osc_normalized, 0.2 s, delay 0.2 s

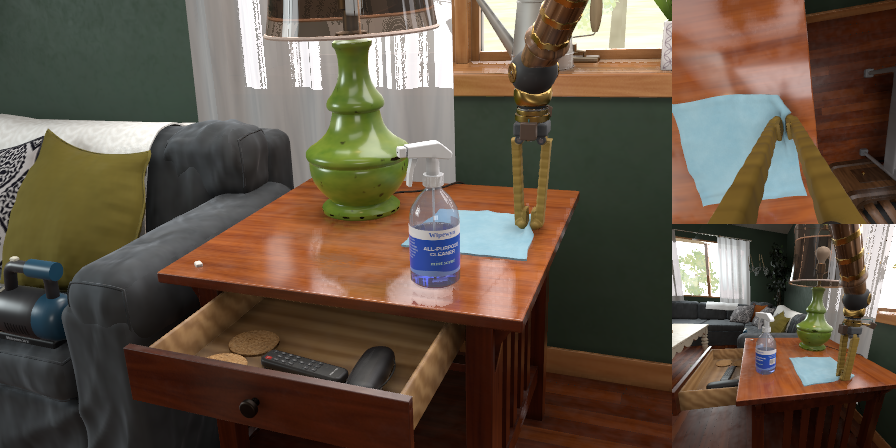R 874 539 653, 1 0 -100, -1 -100 0, 4. Camera -645 274 1188, 85 41 -33, 41 -91 -7

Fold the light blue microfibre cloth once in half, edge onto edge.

[-0.013, 0.011, 0.089, -0.002, -0.159, 0.000, 1.00]
